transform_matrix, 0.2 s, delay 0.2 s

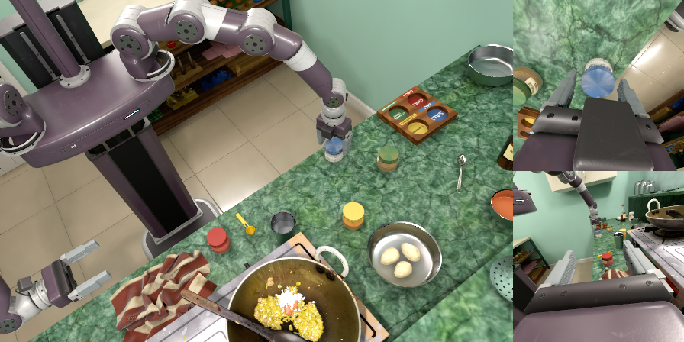R 404 -184 238, 4 100 -1, 100 -4 0, 86. L 389 555 57, 0 0 -100, -95 -32 0, 78. Base. Camera 1008 33 1050, -56 22 -80, 55 82 -16
right matrix: 0.002 0.999 0.036 0.404 0.009 -0.036 0.999 -0.184 1.000 -0.002 -0.009 0.238; gripper: 0.086
left matrix: 0.322 -0.947 0.002 0.389 -0.947 -0.322 -0.002 0.555 0.002 -0.001 -1.000 0.057; gripper: 0.078
base: 0.000 0.000 0.000

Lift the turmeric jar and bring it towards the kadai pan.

right matrix: 0.002 0.999 0.036 0.404 0.007 -0.036 0.999 -0.183 1.000 -0.002 -0.008 0.238
left matrix: 0.519 -0.854 0.051 0.405 -0.855 -0.517 0.041 0.522 -0.008 -0.065 -0.998 0.093
